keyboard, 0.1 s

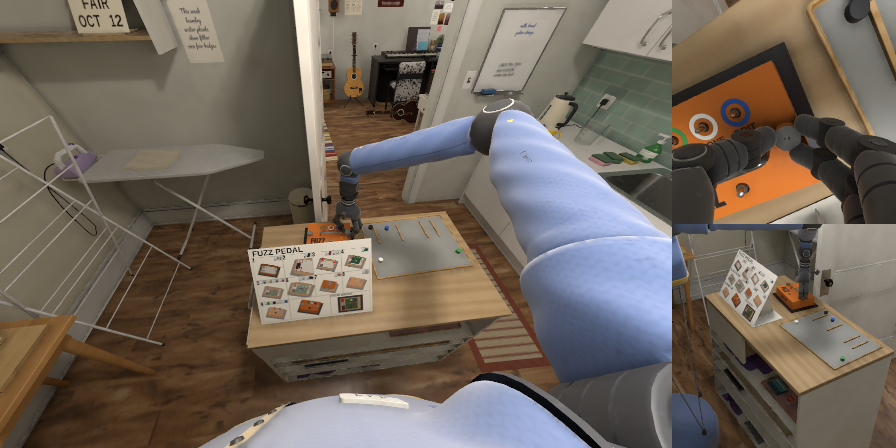R 49 787 694, 0 100 0, 89 0 -45, 14, tips 0 -19 174, 15 19 177, -15 17 177. Base. Camera 868, 0 73 68, 100 0 0

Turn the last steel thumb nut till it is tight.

> f1 e11 x14
